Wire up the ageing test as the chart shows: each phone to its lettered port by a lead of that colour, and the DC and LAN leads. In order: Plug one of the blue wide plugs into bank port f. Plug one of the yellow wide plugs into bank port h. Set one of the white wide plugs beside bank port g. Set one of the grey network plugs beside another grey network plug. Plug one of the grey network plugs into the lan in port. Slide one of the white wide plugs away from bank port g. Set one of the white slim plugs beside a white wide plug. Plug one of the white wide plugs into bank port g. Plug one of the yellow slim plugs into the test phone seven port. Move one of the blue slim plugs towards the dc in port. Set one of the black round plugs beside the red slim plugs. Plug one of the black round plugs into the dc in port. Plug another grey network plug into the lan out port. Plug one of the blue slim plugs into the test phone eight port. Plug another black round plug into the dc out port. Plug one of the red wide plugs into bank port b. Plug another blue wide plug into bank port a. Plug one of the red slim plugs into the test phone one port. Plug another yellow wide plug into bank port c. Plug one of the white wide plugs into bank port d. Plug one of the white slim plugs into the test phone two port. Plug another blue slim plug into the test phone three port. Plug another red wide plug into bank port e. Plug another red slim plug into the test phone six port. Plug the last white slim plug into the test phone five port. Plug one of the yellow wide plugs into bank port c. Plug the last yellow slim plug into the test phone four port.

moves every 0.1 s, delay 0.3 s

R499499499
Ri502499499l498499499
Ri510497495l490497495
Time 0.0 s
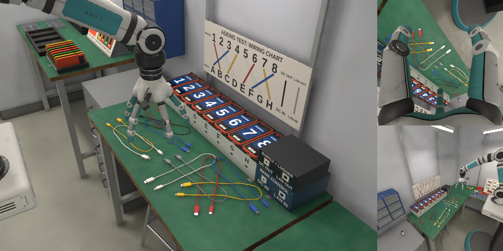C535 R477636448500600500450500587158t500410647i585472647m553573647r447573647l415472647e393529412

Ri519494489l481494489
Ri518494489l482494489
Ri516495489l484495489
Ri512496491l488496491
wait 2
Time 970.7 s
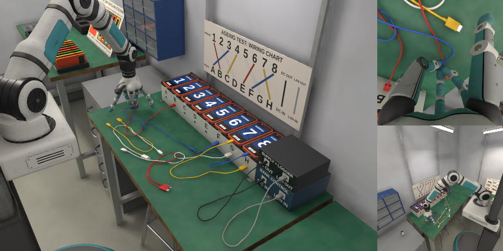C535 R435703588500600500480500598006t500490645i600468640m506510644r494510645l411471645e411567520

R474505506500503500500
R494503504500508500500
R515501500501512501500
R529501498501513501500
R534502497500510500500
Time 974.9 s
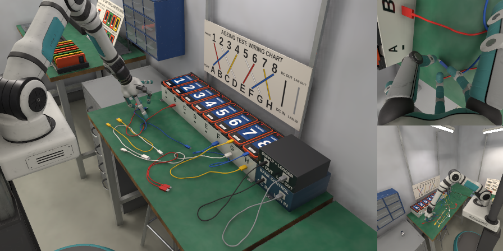C535 R448703591539589525408539507033t500476647i613463629m514520647r485519647l387463629e406564520

R496499498494479485500
R497500498496486489500
R498500499498492493500
hold
hold
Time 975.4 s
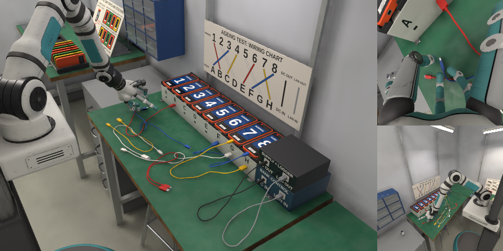C535 R446703591551579535430561463033t500476647i613463629m514520647r485519647l387463629e403564521

hold
R501498504500503500500
R502498509500505500500
R502498514500508500500
R502498517500509500500
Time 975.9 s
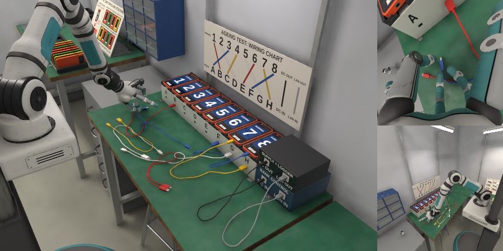C535 R445703591553576537437565457033t500476647i613463629m514520647r485519647l387463629e402565522

R502499517500509500500
R502499514500508500500
R502501507500506500500
R501503501
R501504496
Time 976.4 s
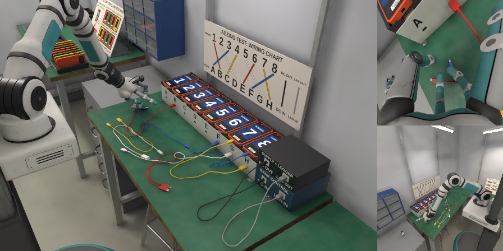C535 R447703599557577529432564466033t500476647i613463629m514520647r485519647l387463629e400570525

R501503494
R502501493
R502501492
R502501492
R502502493
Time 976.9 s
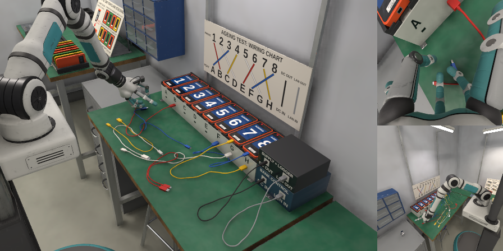C535 R448705600559577526430564469033t500476647i613463629m514520647r485519647l387463629e400573527

R502502493
R501503494
R501502495
hold
hold
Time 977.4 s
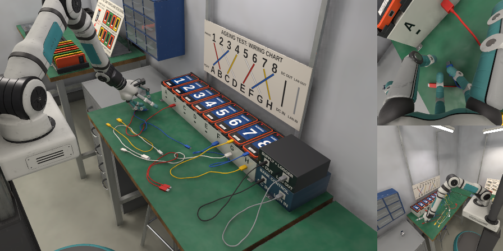C535 R449707597559577526430564469032t500476647i613463629m514519647r485519647l387463629e401572527

R500497499
R499493499m501502500
R498489498
R494490494500503500500m500501500
R491493490500506500500
